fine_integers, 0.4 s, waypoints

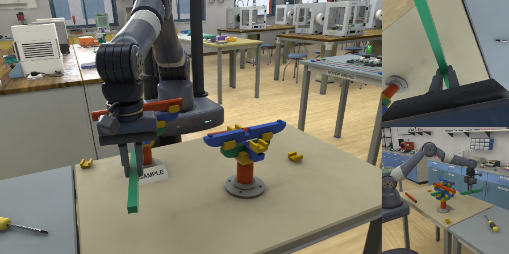R 598 -285 129, -1 0 -100, -22 -97 0, 15. Base. Camera 1136 -363 435, -86 34 -38, 38 92 -4
59825,-28495,12852,31193,-3525,-96,1496,0,0,0

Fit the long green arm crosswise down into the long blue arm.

63696,-16405,19639,31349,-1756,-123,0,-3,-5,-1
